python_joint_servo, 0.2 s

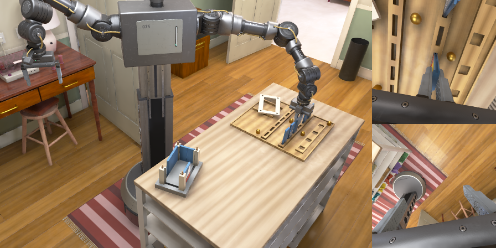R joints -2 127 3 123 -68 31 130, 344 -506 446, 0 0 -100, 0 -100 0, 110. L joints 76 77 -114 69 -53 9 33, 359 699 91, 0 0 -100, 80 60 0, 8. Torso joints 911. Base. Camera 1608 -226 1141, -77 19 -61, 22 98 3
right.servo_j([-0.029, 2.221, 0.047, 2.140, -1.190, 0.541, 2.272])
right.gripper.move(0.110)
left.servo_j([1.321, 1.340, -1.986, 1.212, -0.929, 0.161, 0.578])
left.gripper.move(0.008)
torso.move(0.911)
base.move(0.000, 0.000, 0.000)

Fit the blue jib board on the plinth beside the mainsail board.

right.servo_j([-0.026, 2.220, 0.045, 2.141, -1.191, 0.540, 2.271])
left.servo_j([1.364, 1.366, -1.970, 1.243, -0.984, 0.142, 0.568])
left.gripper.move(0.000)
